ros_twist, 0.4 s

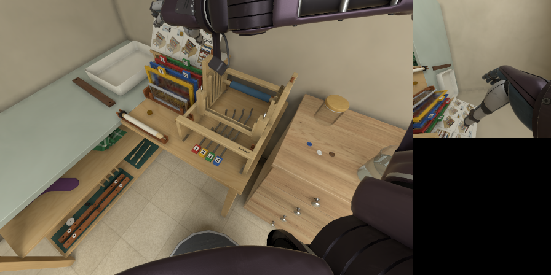R 524 -26 1302, 72 0 -69, 33 88 35, 81, tips 13 -10 103, 18 89 104, 3 90 105, -11 90 102, -24 88 86. Base. Head -10 56. Camera 121 -15 1487, 55 -9 -83, -17 -99 0

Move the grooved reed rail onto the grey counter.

twist: {linear: {x: -0.121, y: -0.215, z: -0.208}, angular: {x: 0.69, y: 1.37, z: -1.71}}
gripper: {position: 0.081}
thumb: {thumb_x: 0.000, thumb_y: 0.000, thumb_z: 0.000}
index: {index_x: 0.000, index_y: 0.000, index_z: 0.000}
middle: {middle_x: 0.000, middle_y: 0.000, middle_z: 0.000}
ring: {ring_x: 0.000, ring_y: 0.000, ring_z: 0.000}
little: {little_x: 0.000, little_y: 0.000, little_z: 0.000}
cmd_vel: {linear: {x: 0.000, y: 0.000}, angular: {z: 0.000}}
head: {pan: 0.00, tilt: 0.00}
